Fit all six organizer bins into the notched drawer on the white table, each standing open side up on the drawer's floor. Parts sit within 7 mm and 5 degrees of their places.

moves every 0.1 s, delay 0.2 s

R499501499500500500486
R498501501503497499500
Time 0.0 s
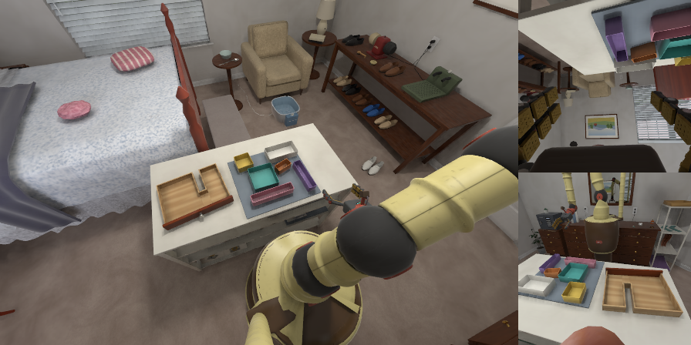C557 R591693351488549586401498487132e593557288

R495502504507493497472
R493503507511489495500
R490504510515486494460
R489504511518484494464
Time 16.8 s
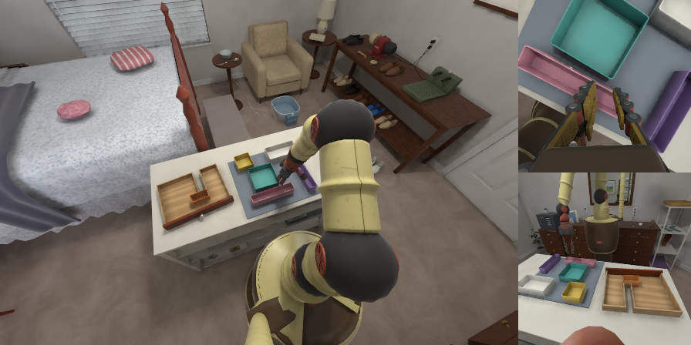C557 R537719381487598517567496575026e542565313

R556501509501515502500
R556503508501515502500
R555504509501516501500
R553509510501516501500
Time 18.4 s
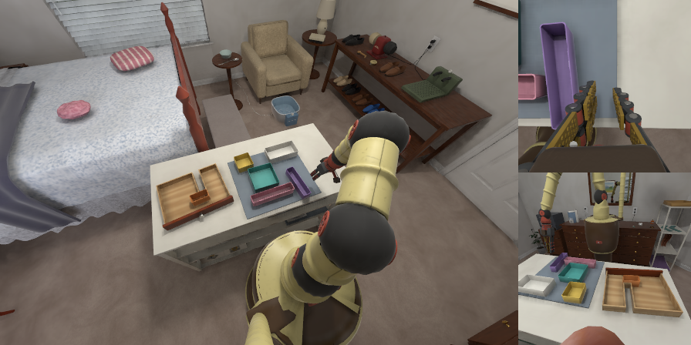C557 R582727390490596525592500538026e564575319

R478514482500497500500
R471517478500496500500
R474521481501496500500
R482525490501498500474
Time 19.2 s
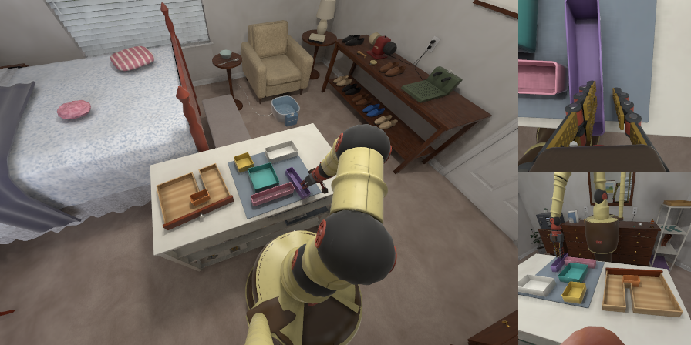C557 R568742383488596525590500543026e558585319

hold
R500500498500500500500
hold
hold
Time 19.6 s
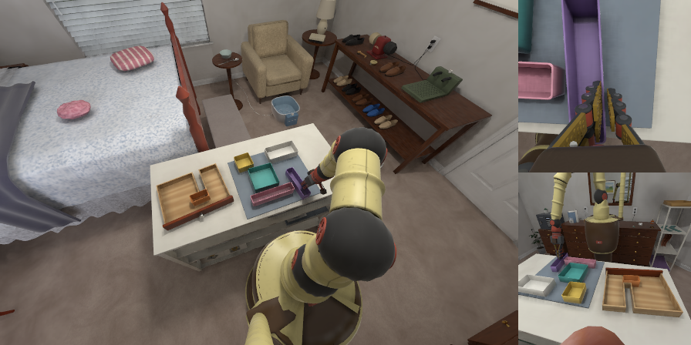C557 R568743383488596525590500543003e559586319

hold
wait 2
R499500498
hold
R499501498
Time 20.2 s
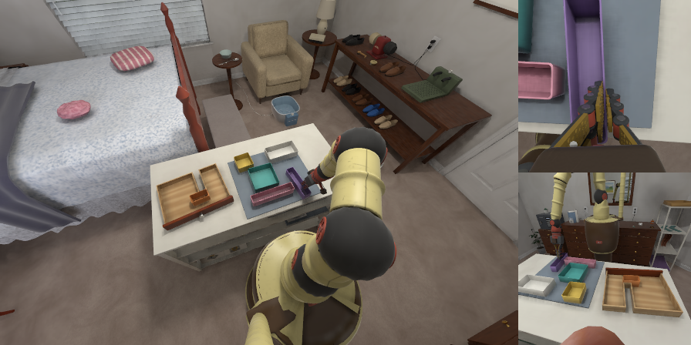C557 R568743383488596525590500543002e558586319

hold
hold
R499489498e497491493
R499475498
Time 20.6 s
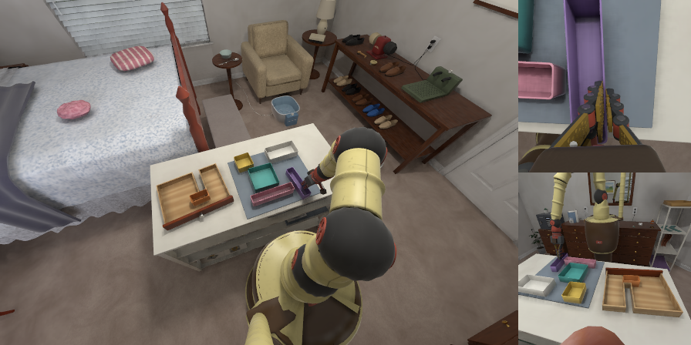C557 R568743383488596525590500543002e558587319

R500458499
R498450499500499500500
R490448499500496500500
R477453497499492501500
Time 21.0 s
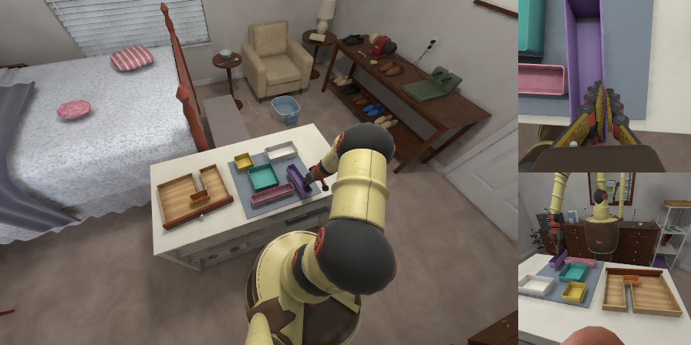C557 R568728383489596526590499543002e556575312

R463468496499487501500
R451484495500483500500
R446495494500481500500
R445498493500480501500
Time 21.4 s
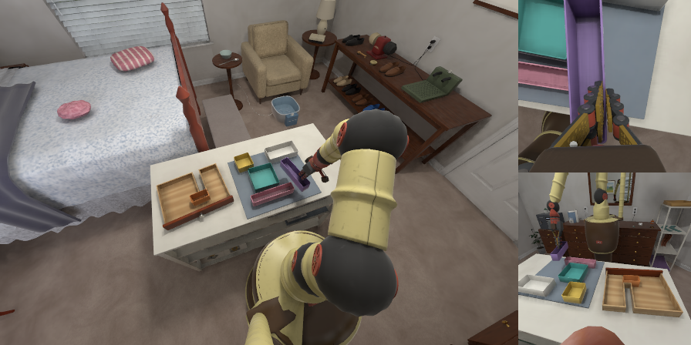C557 R553714382485596523581499558002e548564307

R445499493501480501500
R445500492501481501500
R445500492501481501500
R446500493501480501500
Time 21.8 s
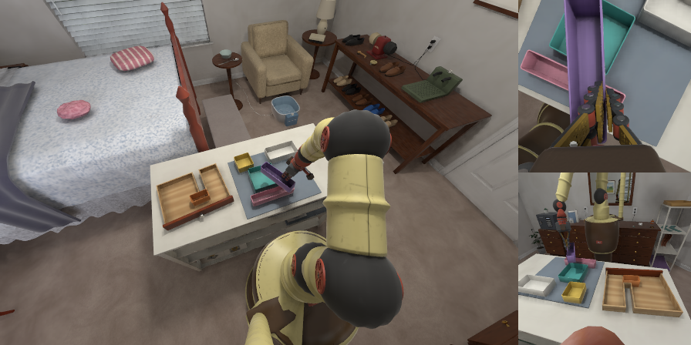C557 R531713379480596518562498578002e540564305

R446500494502480501500
R445500493502480502500
R445500492502481502500
R446500493502481501500
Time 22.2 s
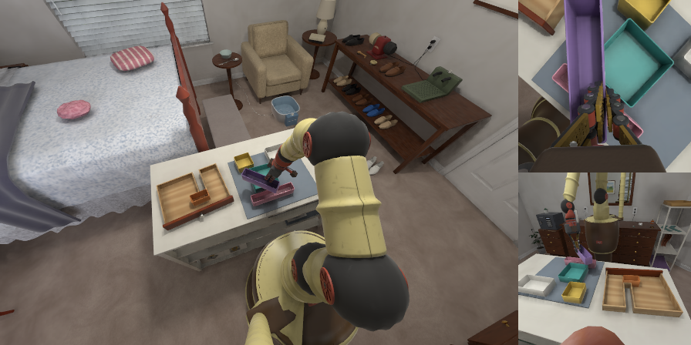C557 R508713377476596513537497593002e532565305

R446501493502481501500
R446501493503481501500
R446502493503480501500
R446502493503480502500
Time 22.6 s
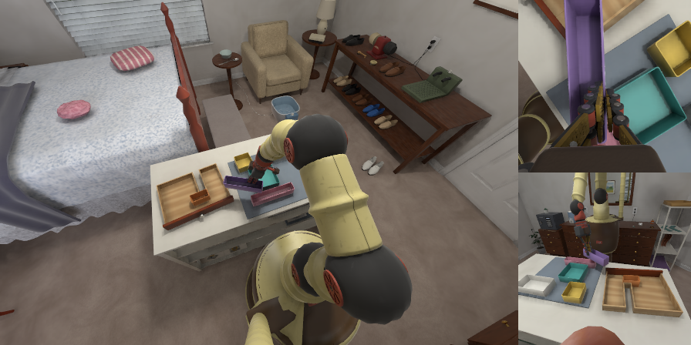C557 R485714374473596509510494599002e523567306

R447502493503481502500
R447502493503481501500
R447502492503481501500
R448504493504481502500
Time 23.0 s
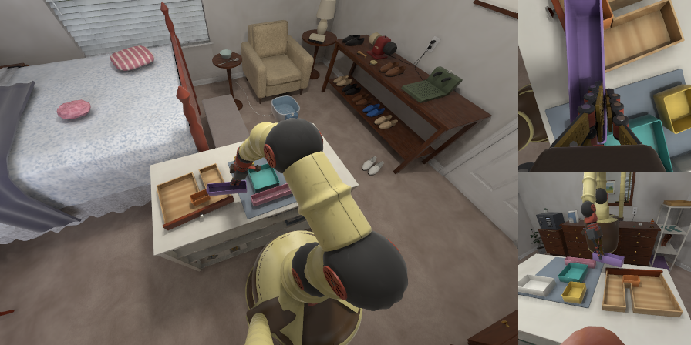C557 R463715372471596505482490598002e514571308

R454512494504483502500
R462520495503486501500
R477524496502491501500
R490522499
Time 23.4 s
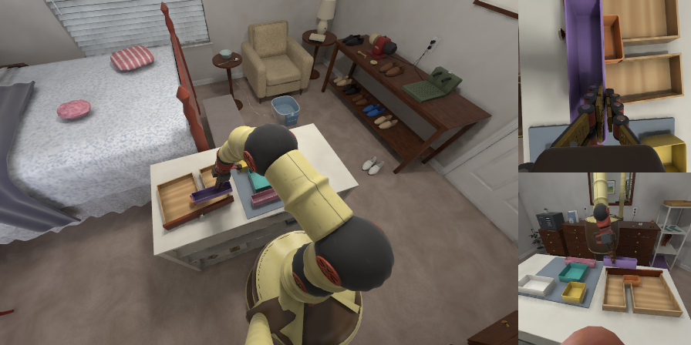C557 R443720370470595502459486590002e504577311

R499514499
hold
hold
hold
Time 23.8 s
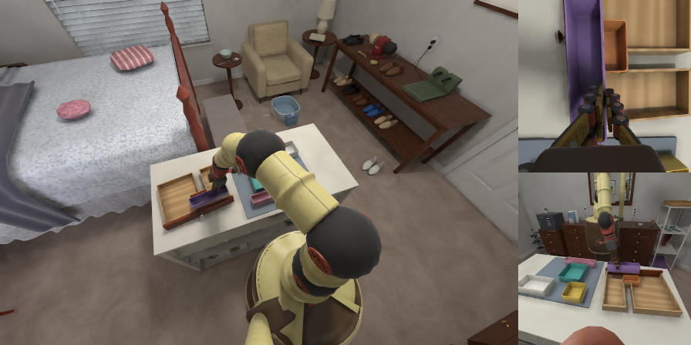C557 R441726369469595502456484589002e502582312

hold
hold
R502500501
hold
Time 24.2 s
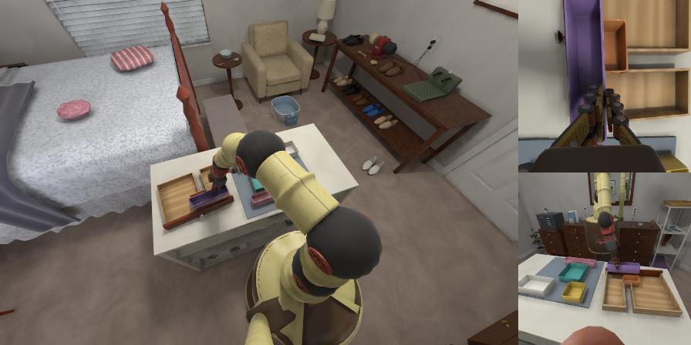C557 R440726369469595502456484589002e501582313

hold
hold
R499504498498500501500
R498507497
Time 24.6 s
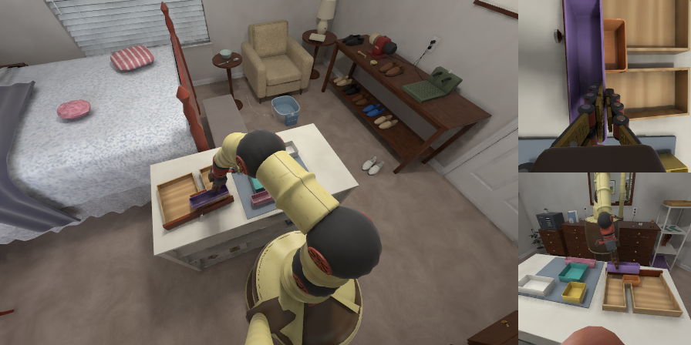C557 R441726370469595502456484589002e501582313

R499509498498500500500
R501508498
R502505498
R503503497499500500500
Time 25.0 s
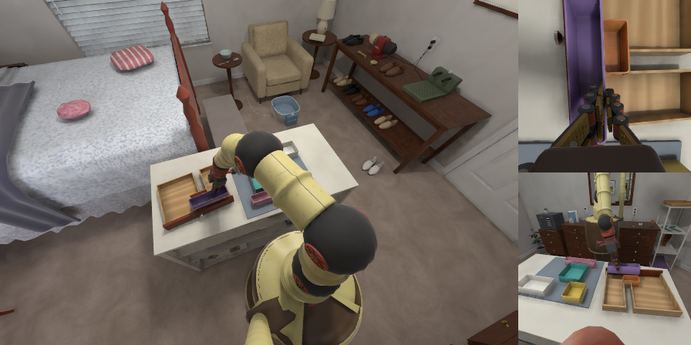C557 R440729369469595499456487589002e500584314

R501505499495500498500
R500509502491500496500
R500515503490500495500
R500518502493500496500
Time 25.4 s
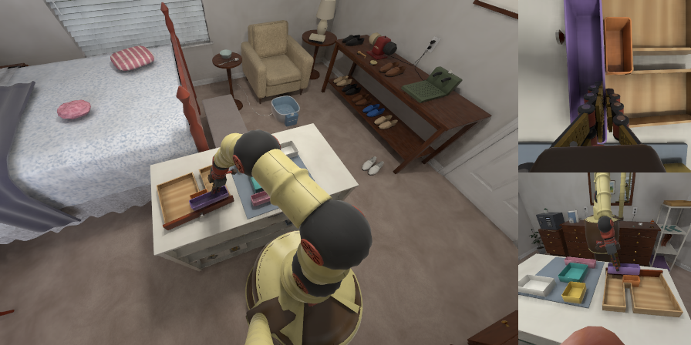C557 R439731370472596493456494590002e498587319

R501519501497500499500
R503519500499500500500
R504518500
R503515500
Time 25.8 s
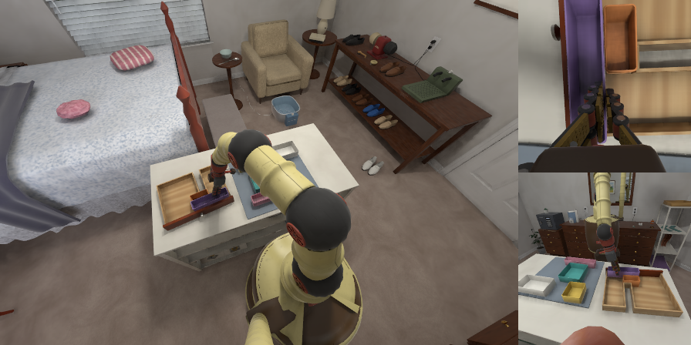C557 R440740370476596486456502590002e495594324

R502510500
R502506500
hold
R501504499
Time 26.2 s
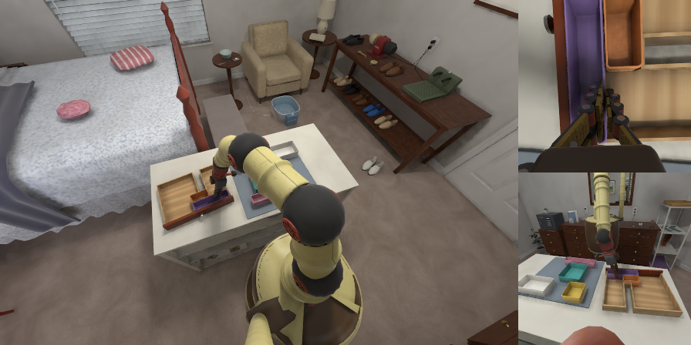C557 R440744370476596485456502590002e494597326

hold
hold
R502505499
R502507499501500500520
hold
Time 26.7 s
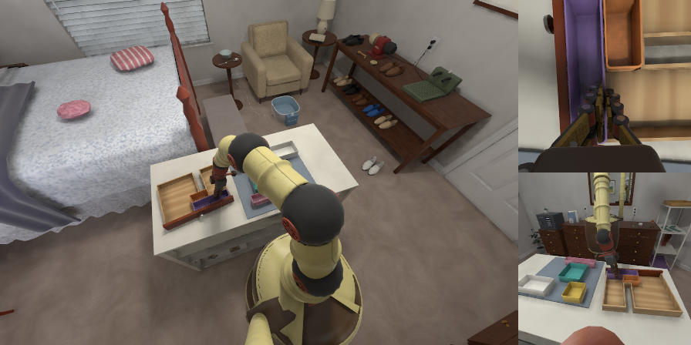C557 R440744371476596485456502590002e494597326

hold
hold
R501506499
hold
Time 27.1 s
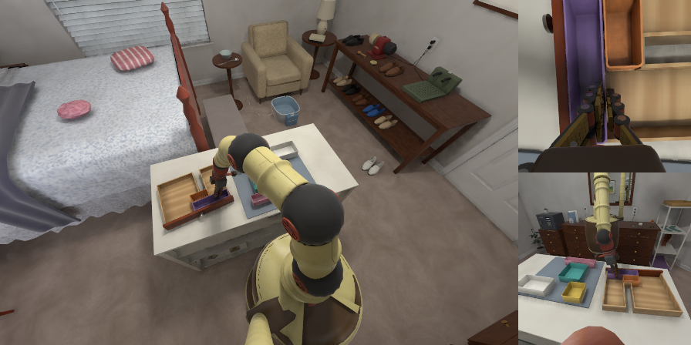C557 R440746370476596486456502590011e494598326

hold
hold
hold
hold
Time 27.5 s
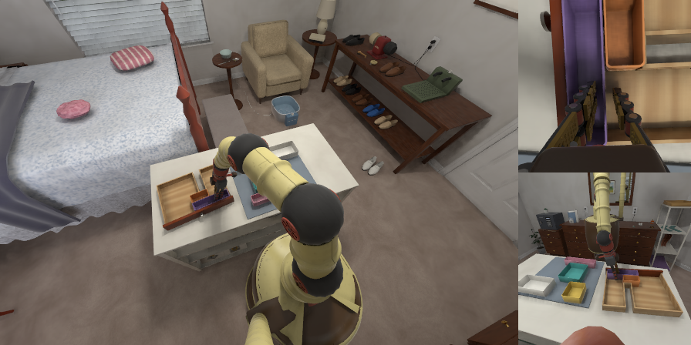C557 R440745370476596486456502590026e494598326

R501489500
R501475500
R502460501
R506453502
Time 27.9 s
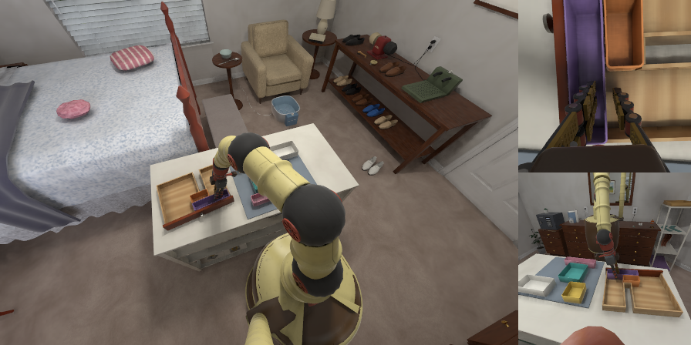C557 R440740370476596486456502590026e495594324

R515454509500500499500
R526461517500501498500
R537475524500501497500
R544488529501501497500
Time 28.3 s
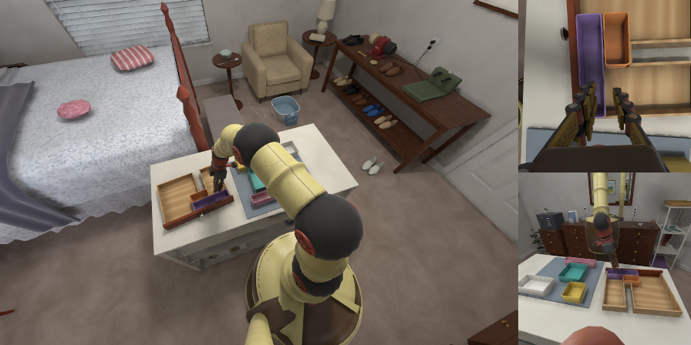C557 R444724373476596487456501590026e499584321

R547498530501502496500
R547500531501502496500
R547501530502501496500
R547501531502501496500
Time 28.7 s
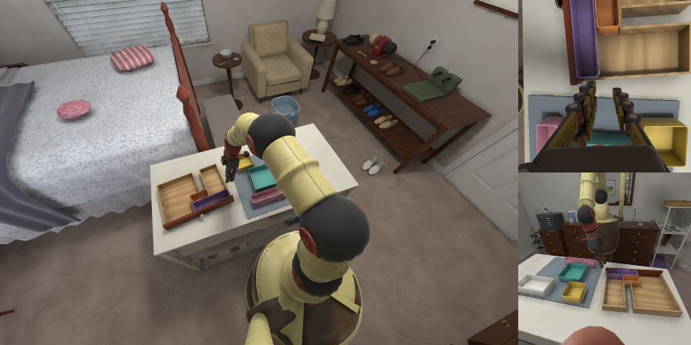C557 R464718386480597489459502591026e509580325

R548501530502502496500
R548501531502502496500
R547501531502502496500
R547501531502502496500
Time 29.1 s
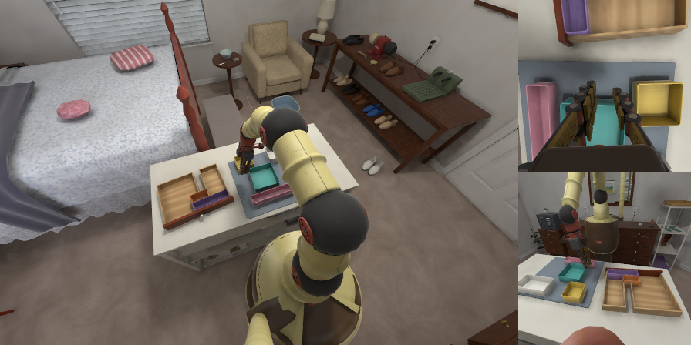C557 R483718399485598492461502592026e517581330

R547501530502502496500
R547501530502502496500
R547501531503501496500
R548502530502501496500
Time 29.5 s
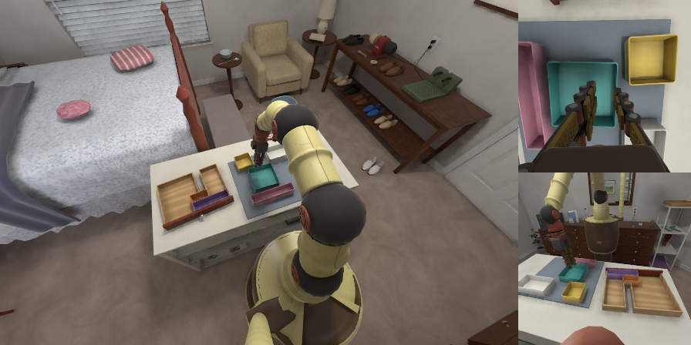C557 R503718412489599494463501593026e524584336

R547502530502502496500
R547502530502502496500
R547502530503502496500
R546504530503502496500
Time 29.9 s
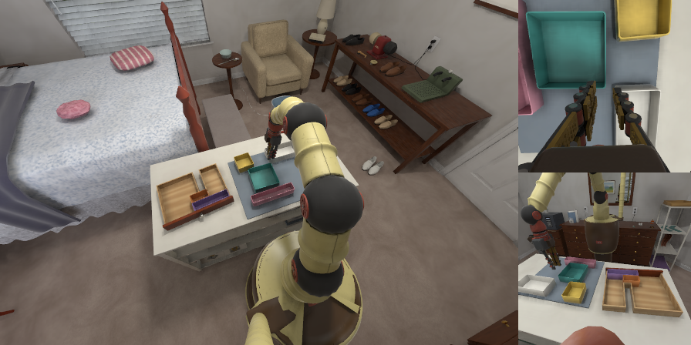C557 R522718425494600496465501594026e532588343

R545508529502502496500
R541512527502501496500
R530516519502501497500
R517517510
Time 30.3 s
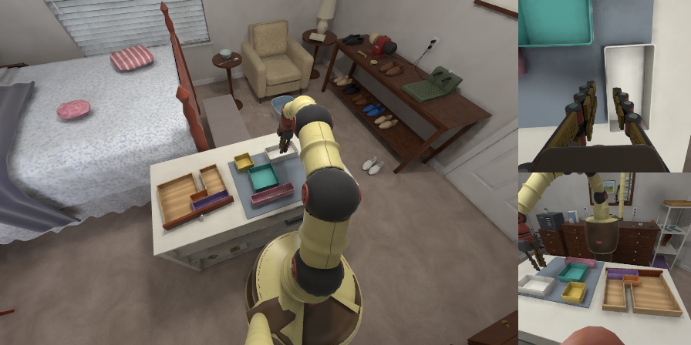C557 R541721437498600499467501594026e540596350

R507512503
R502504500
R500500498501500499500
hold
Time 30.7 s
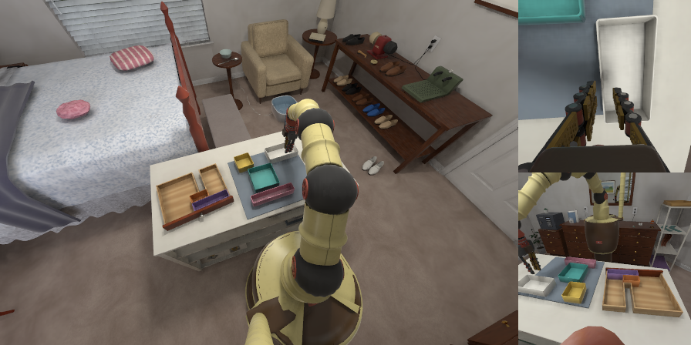C557 R546726440499600500468500595026e542600352

R499502498
R501509498500499500500
R502518497500498500500
R503527496
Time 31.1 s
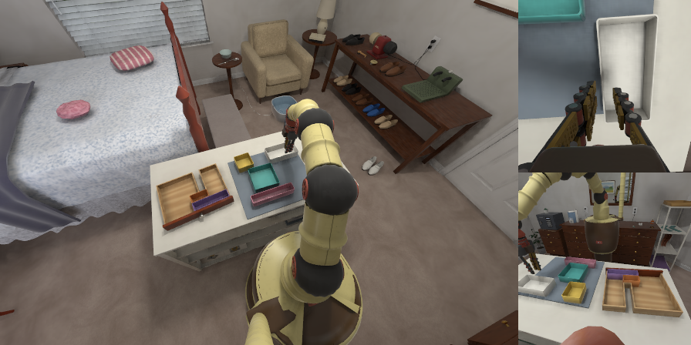C557 R546727440500600500467500595026e542600353

R503529497501499500474
R502526497
R501518498501499500500
R500510498
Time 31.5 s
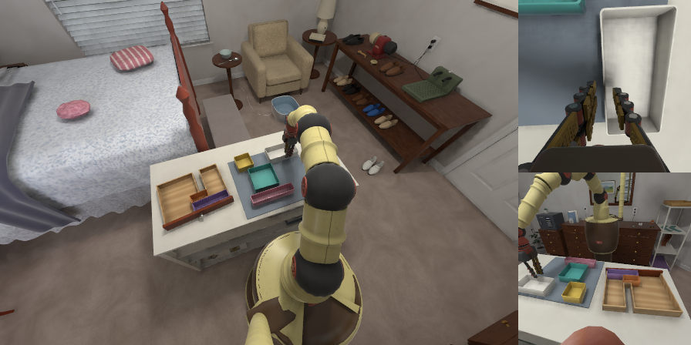C557 R547738439500600500466500594026e542607355

Re498511500
hold
hold
hold
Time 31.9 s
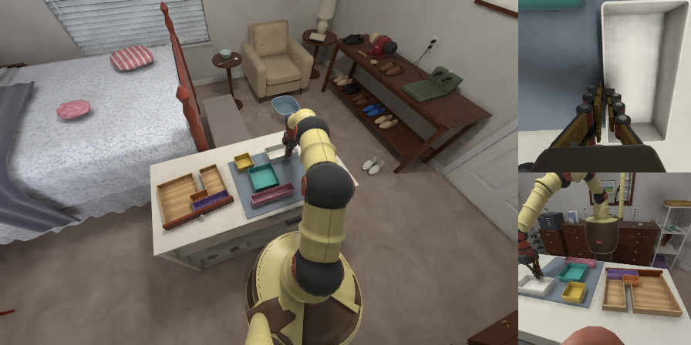C557 R547741439500600500465500594003e542609355

hold
hold
R498499498
hold
R499498498
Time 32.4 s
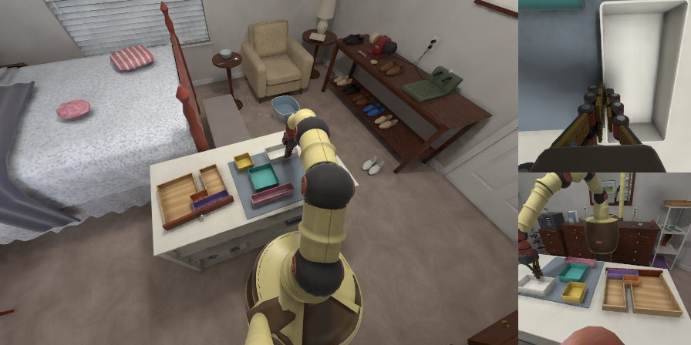C557 R547741439500600500465500594003e542609355

R500499499500500500500
R500499499
R500498498
R499488499
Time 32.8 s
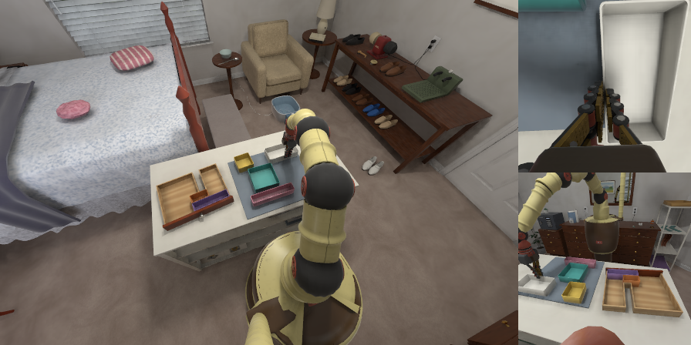C557 R547741439500600500465500594003e542609355

R499475499
R499460499e499479492
R498450497e498475489
R491447495500503500500
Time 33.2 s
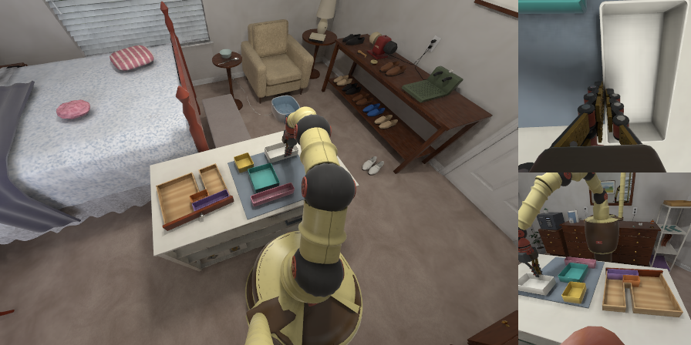C557 R547734438500600500465500594003e542603352

R480452492500507500500
R466469486499511501500
R455484482499515501500
R449495479499517501500
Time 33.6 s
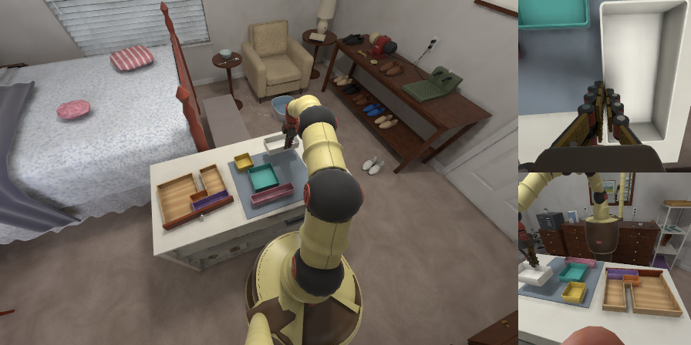C557 R541713437500600501472499596003e538590345

R447497479500517501500
R448498478500517501500
R448499478500517501500
R449500478500517501500
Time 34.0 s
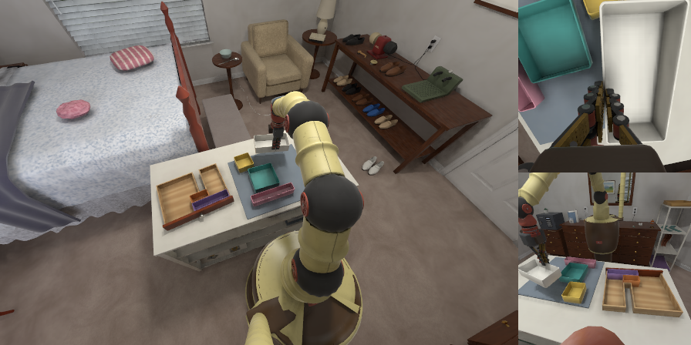C557 R520710429501600500496500600003e527584340

R449499479500517501500
R449500480500517501500
R449500479500517501500
R449501479500517502500
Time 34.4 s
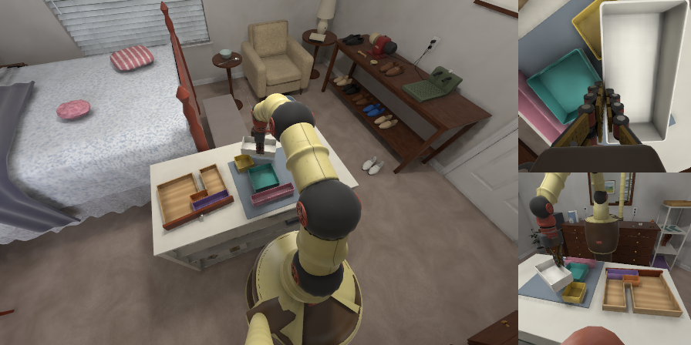C557 R498710420501600500522500598003e517582336

R449501479500517502500
R449501479500517501500
R449501479500518501500
R449501479500518501500
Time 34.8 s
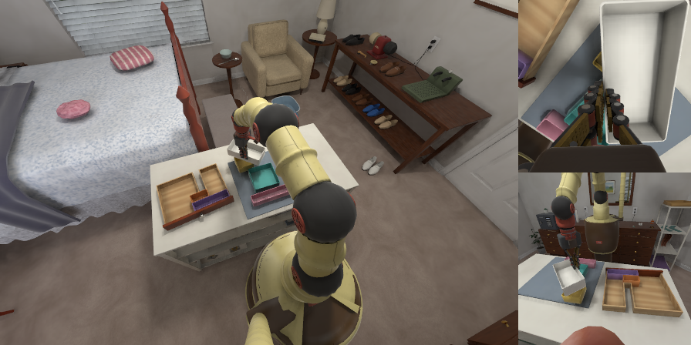C557 R476711412501600500546500589003e507582332

R449501479500517501500
R450502479500517501500
R450502479500517502500
R450502479501517502500
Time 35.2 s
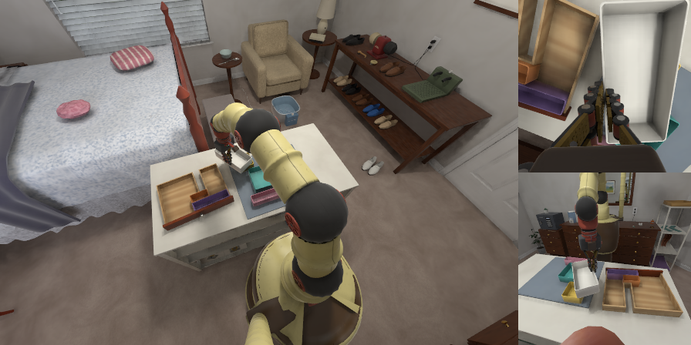C557 R453711404501600500568499573003e496584329

R450503480501517501500
R454510481500515501500
R462517484500513501500
R478521490500509501500
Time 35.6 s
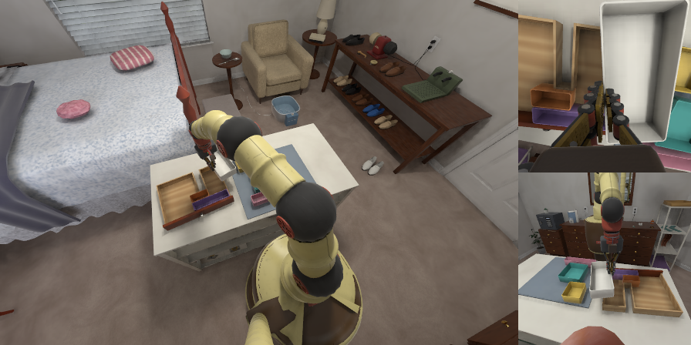C557 R432713396501600500584499554003e484588327

R491520495
R500512498
R502504500
hold
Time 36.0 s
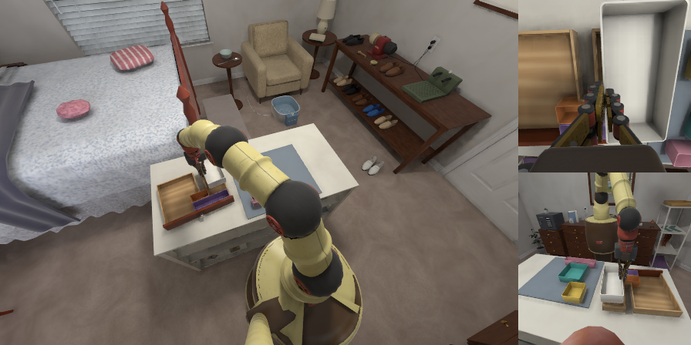C557 R423721392501600500589500545003e480593327

R502500499
hold
hold
R503500500
hold
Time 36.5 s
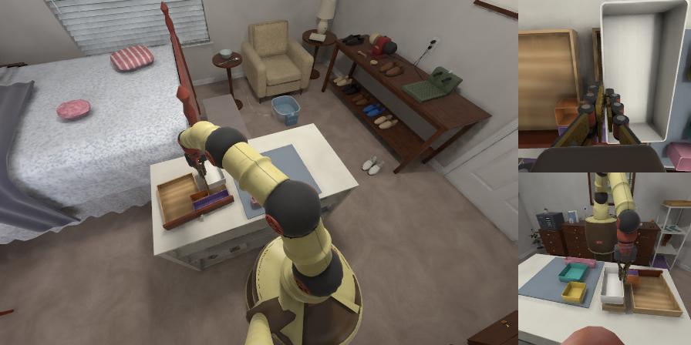C557 R423722392500600500589500545003e480593327

R503500500
hold
hold
hold
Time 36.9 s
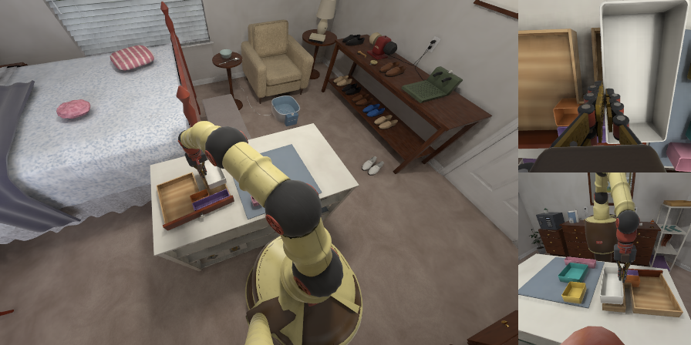C557 R423722392500600500589500545003e480593327

R500503493500501499500
R499506488
R499507486500501499500
R499506488499500499500
R500506493
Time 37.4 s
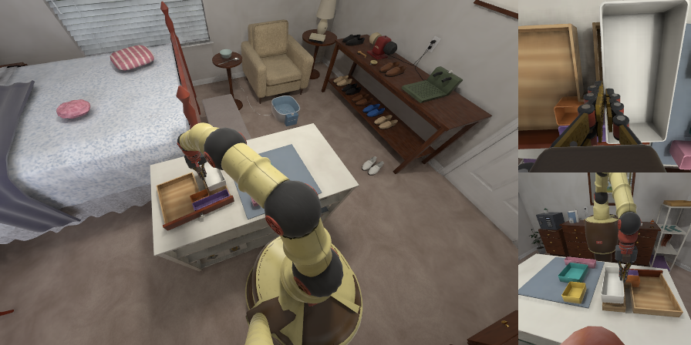C557 R423724389501600500590499544003e479594326

R501507498
R502508500
R502509499501501499500
R500508496503501496500
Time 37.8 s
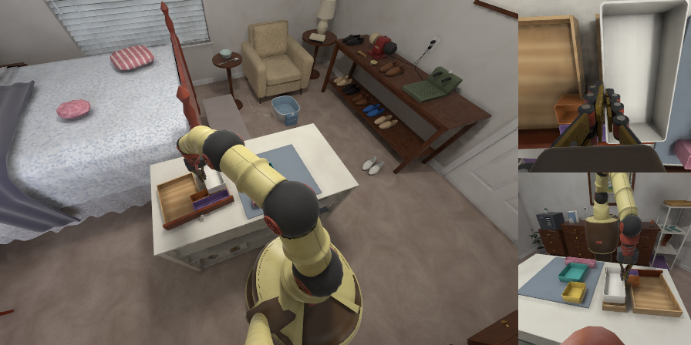C557 R422727387502600498590499544003e478596326

R499507494504500494500
R500507495503500495500
R501507497
R500505498
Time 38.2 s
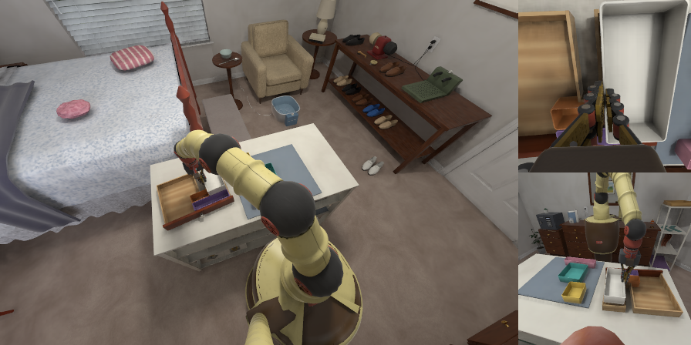C557 R422731386509600502590491543003e475598325

R499503497
R500503498499500502500
R502505499498500505500
R504511501497500506500
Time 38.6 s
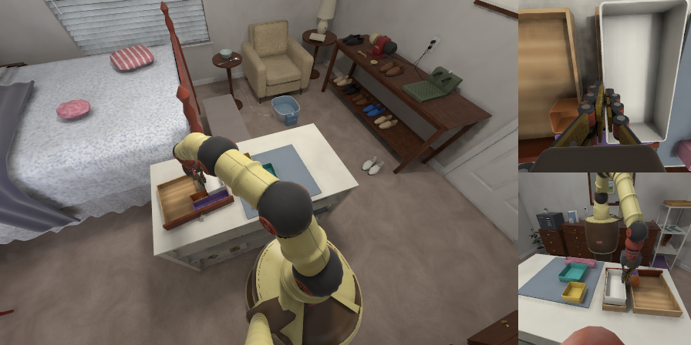C557 R421732385508600502590492544003e474600325

R504516501498500504500
R503518501499500502500
R502514501
R501509501
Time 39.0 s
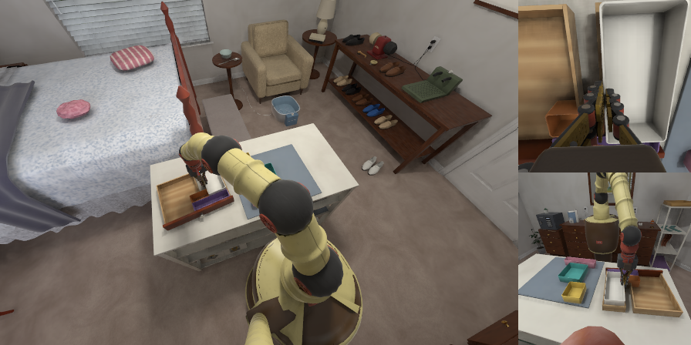C557 R422739386502600499590499544003e476603328

R501505500
R502503499
hold
hold
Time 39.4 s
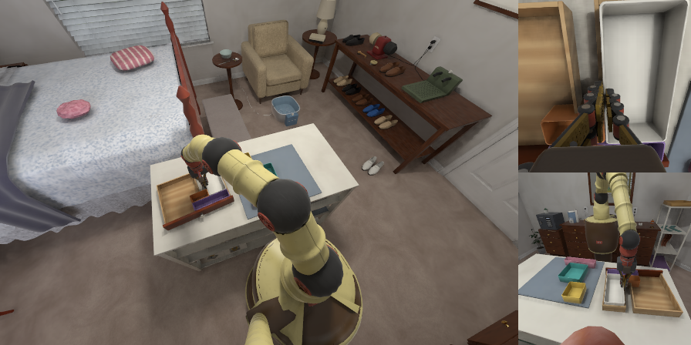C557 R422741387502600499590499544003e475604329

R502503499500500500520
Re502513498
Re502513498
hold
hold
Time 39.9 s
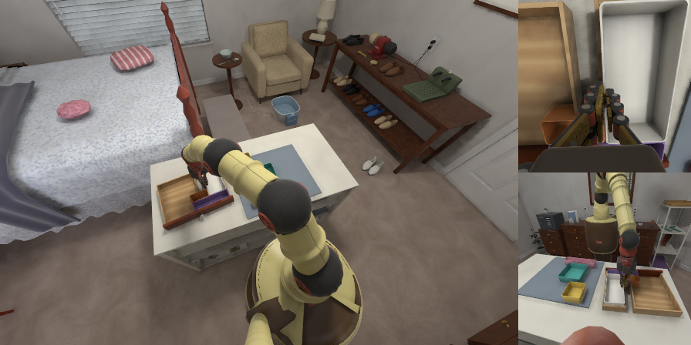C557 R422741387501600499590499544003e476605328

hold
hold
hold
hold
